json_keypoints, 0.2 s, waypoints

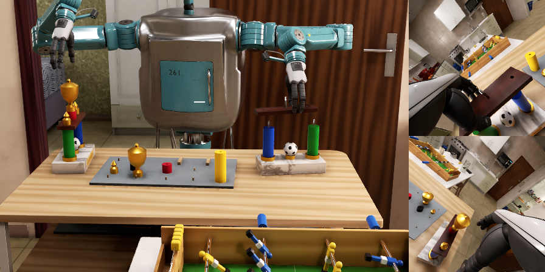R 462 -328 317, 0 0 -100, 100 0 0, 96, tips 15 -12 123, 21 106 124, 4 106 125. L 479 409 198, 7 1 -100, -95 -30 -7, 48, tips 16 -15 124, 24 -78 125, 6 -78 125. Base. Camera 2275 473 617, -94 -18 -27, -19 98 -1
{"right": {"points": [461.9, -328.4, 436.8, 403.9, -328.4, 316.8, 519.9, -328.3, 316.8], "thumb": [15.0, -12.0, 123.1], "index": [21.2, 105.6, 124.3], "middle": [4.0, 106.3, 125.3]}, "left": {"points": [470.5, 406.9, 318.0, 447.0, 398.5, 195.8, 511.7, 418.6, 200.9], "thumb": [15.5, -15.4, 124.4], "index": [24.3, -78.4, 125.2], "middle": [6.0, -78.3, 124.9]}, "base": [0.0, 0.0, 0.000]}

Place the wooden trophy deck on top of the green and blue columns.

{"right": {"points": [462.1, -328.7, 436.7, 404.1, -328.7, 316.7, 520.1, -328.6, 316.7]}, "left": {"points": [468.4, 424.1, 304.3, 452.9, 418.9, 182.4, 503.7, 434.6, 187.0], "thumb": [17.7, -46.6, 116.8], "index": [22.7, -62.1, 122.2], "middle": [6.0, -61.8, 120.1]}}
